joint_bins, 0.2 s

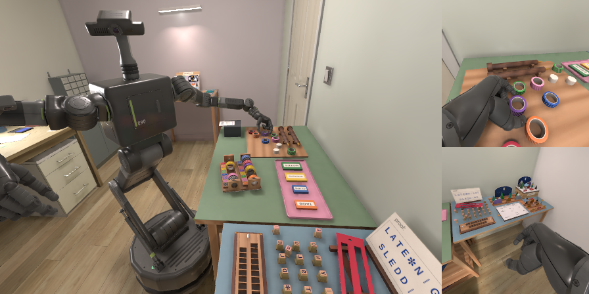R joints 56 112 -45 119 110 -46 35, 378 -413 285, 12 45 -88, 97 -26 0, 21, tips 15 21 125, 15 71 125, 6 43 75, -10 40 66, -21 39 60. L joints 138 127 -132 77 115 -50 -13, 287 638 30, 37 -55 -75, -83 -56 0, 34, tips 14 -13 124, 15 -80 125, 6 -43 74, -10 -40 66, -21 -39 60. Torso joints 264. Base. Camera 847 -412 547, -59 66 -46, 76 64 -6

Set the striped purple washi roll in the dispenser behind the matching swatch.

128 128 128 128 128 128 128 55 128 128 128 128 128 128 128 128 128 128 128 128 128 128 128 128 128 128 128 128 128 128 72 129 124 128 128 132 128 128 128 128 128 128 128 128 128 128 128 128 128 128
